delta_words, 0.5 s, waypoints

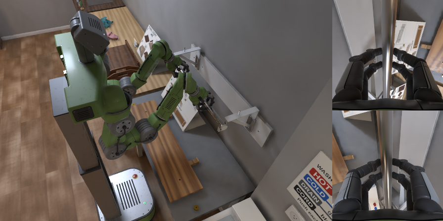R 220 880 860, 53 81 23, 75 -58 32, 17, tips 19 -18 145, 18 15 145, -18 14 146, -18 -18 146. L 106 880 1123, 53 82 23, -75 57 -32, 17, tips 19 16 145, 18 -17 145, -18 -17 146, -18 16 146. Base. Camera 2144, 0 74 68, 100 0 0

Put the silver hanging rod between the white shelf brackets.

R down 12 tipright 1 close 15t500528485i500460473m500459472r500542474 L down 12 tipright 1 close 15t500471484i500540475m500542473r500458472 B500500500
